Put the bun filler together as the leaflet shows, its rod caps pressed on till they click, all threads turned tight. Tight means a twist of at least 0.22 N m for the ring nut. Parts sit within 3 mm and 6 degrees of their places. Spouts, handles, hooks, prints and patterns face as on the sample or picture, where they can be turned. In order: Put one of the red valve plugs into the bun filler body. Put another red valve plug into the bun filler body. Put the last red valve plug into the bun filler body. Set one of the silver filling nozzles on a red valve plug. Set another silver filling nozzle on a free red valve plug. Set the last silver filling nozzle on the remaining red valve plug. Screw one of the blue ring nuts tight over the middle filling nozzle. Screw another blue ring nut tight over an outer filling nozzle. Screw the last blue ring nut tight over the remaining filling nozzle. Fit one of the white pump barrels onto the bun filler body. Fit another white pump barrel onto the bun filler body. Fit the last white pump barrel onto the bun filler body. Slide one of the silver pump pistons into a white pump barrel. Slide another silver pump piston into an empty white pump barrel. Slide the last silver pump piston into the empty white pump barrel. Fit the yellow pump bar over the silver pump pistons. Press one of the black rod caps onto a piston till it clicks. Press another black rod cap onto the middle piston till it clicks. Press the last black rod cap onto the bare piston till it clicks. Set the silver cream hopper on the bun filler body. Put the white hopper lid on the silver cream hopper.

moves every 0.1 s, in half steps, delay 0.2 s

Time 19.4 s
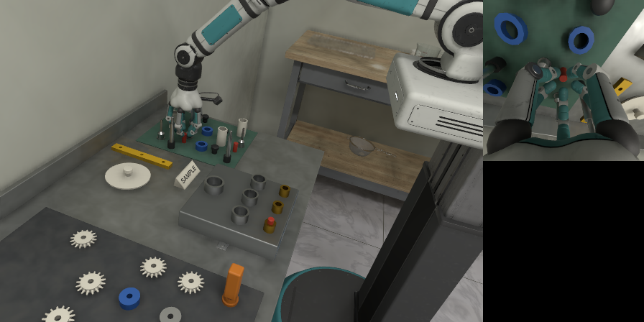C533 R473647515500600500421500438027t500478646i521493647m513518647r487517646l479493646e545517488

hold
hold
Rt500501500i498500500m499498500r501499500l501500500
Rt500505500i495501500m497496500r503496500l504501500
Rm497495500
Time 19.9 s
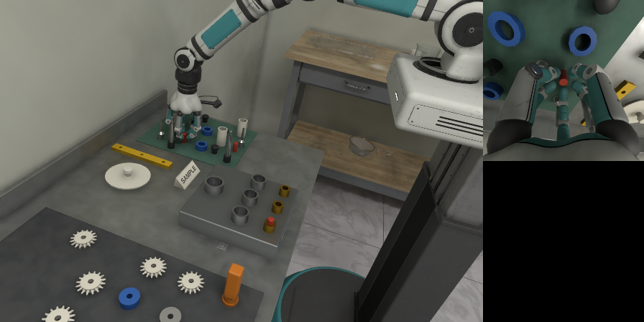C533 R473649515500600500421500438027t500478646i521493647m512518647r487517646l480493646e545518488

Rt500505500i495502500m497495500r503496500l504501500
Rt500505500i495502500m497495500r503496500l505502500
Rt500505500i495502500m497495500r503496500
Rt500505500i494502500m496495500r503496500l505502500
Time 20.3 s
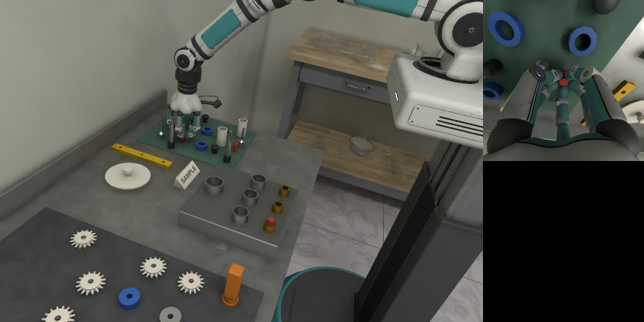C533 R473649515500600500421500438014t500485647i514495647m509512647r491512647l485495647e545518488

Rt500500499i498500499m499499499r501499500l505502500
Rt500503498i494502497m496495496r503496497l504501498
Rt500509495i488504492m492489492r507490493l511503493
Rt500513493i483506489m489485489r510486489l515505489
